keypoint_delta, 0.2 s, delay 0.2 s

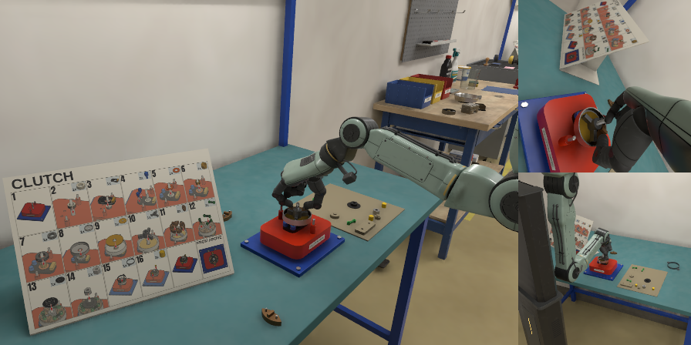R 114 486 916, 3 97 25, -98 -2 19, 14, tips 22 33 129, 23 78 131, 8 54 76, -14 51 68. Base. Camera 587, 1 39 92, 100 -3 0

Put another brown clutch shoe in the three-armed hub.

R500500500504500500495500501t501498500i499504500m500499506r500499504 B500500500
